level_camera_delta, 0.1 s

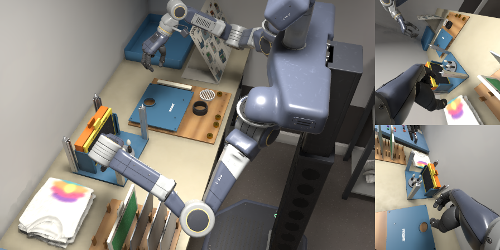R -128 972 1262, 0 100 0, -85 0 -53, 27, tips 15 25 125, 24 67 125, 6 68 125, -10 40 66, -22 39 60. L -257 1004 813, -39 91 11, -28 0 -96, 38, tips 15 -10 125, 15 -83 126, 6 -43 74, -10 -40 66, -22 -39 59. Base. Camera 2055, 0 72 69, 100 0 0

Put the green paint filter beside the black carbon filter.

R500500500500500500501t500500500m500500500r500500500l500500500 L517498452499499495501t500500500i500500500m500500500r500500500l500500500 B500500500
